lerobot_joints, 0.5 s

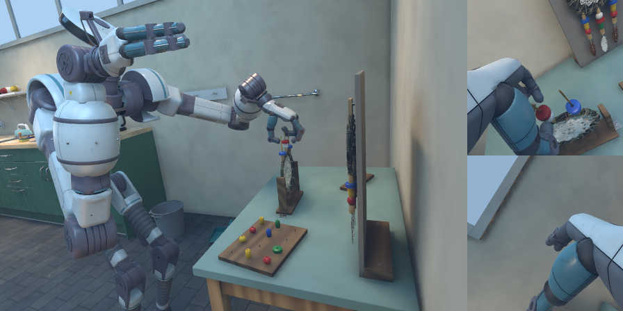R joints 68 14 4 132 19 -82 101, 739 -226 596, 73 68 3, 68 -72 -9, 119, tips 21 -14 152, 30 130 154, 6 130 155. L joints 71 57 -35 123 43 -92 53, 692 304 245, 2 1 -100, -99 -17 -2, 24, tips 24 -27 133, 25 -89 135, 9 -54 92. Torso joints 424. Base. Camera 1161 -660 501, -58 77 -25, 81 57 -13
{"right_j1.pos": 67.7, "right_j2.pos": 14.5, "right_j3.pos": 4.2, "right_j4.pos": 132.1, "right_j5.pos": 19.1, "right_j6.pos": -82.1, "right_j7.pos": 100.7, "right_grip.pos": 100, "right_thumb_x.pos": 21.3, "right_thumb_y.pos": -13.6, "right_thumb_z.pos": 151.9, "right_index_x.pos": 30.0, "right_index_y.pos": 129.6, "right_index_z.pos": 153.6, "right_middle_x.pos": 5.7, "right_middle_y.pos": 130.3, "right_middle_z.pos": 154.5, "left_j1.pos": 71.2, "left_j2.pos": 56.7, "left_j3.pos": -34.8, "left_j4.pos": 122.7, "left_j5.pos": 43.2, "left_j6.pos": -92.0, "left_j7.pos": 53.1, "left_grip.pos": 20, "left_thumb_x.pos": 24.3, "left_thumb_y.pos": -26.8, "left_thumb_z.pos": 133.2, "left_index_x.pos": 25.3, "left_index_y.pos": -88.9, "left_index_z.pos": 135.1, "left_middle_x.pos": 8.6, "left_middle_y.pos": -54.1, "left_middle_z.pos": 92.0, "t1.pos": 424.0, "forward.pos": 0.0, "left.pos": 0.0, "turn_left.pos": 0.0}

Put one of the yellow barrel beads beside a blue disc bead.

{"right_j1.pos": 67.7, "right_j2.pos": 14.5, "right_j3.pos": 4.2, "right_j4.pos": 132.1, "right_j5.pos": 19.1, "right_j6.pos": -82.1, "right_j7.pos": 100.7, "right_grip.pos": 100, "right_thumb_x.pos": 21.2, "right_thumb_y.pos": -13.5, "right_thumb_z.pos": 151.9, "right_index_x.pos": 30.0, "right_index_y.pos": 129.5, "right_index_z.pos": 153.6, "right_middle_x.pos": 5.7, "right_middle_y.pos": 130.2, "right_middle_z.pos": 154.5, "left_j1.pos": 76.2, "left_j2.pos": 56.3, "left_j3.pos": -34.0, "left_j4.pos": 122.7, "left_j5.pos": 46.8, "left_j6.pos": -96.2, "left_j7.pos": 52.4, "left_grip.pos": 20, "left_thumb_x.pos": 24.4, "left_thumb_y.pos": -26.1, "left_thumb_z.pos": 133.6, "left_index_x.pos": 25.4, "left_index_y.pos": -88.6, "left_index_z.pos": 135.0, "left_middle_x.pos": 8.6, "left_middle_y.pos": -54.0, "left_middle_z.pos": 92.9, "t1.pos": 424.0, "forward.pos": -0.1, "left.pos": 0.0, "turn_left.pos": 0.0}
